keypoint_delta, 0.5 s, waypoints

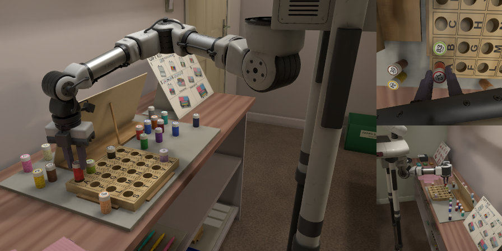R -308 435 762, 1 100 7, 98 0 -17, 25. Base. Camera 525, 0 39 92, 100 1 0

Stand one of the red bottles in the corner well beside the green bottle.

R501509500506499499493499501 B500500500
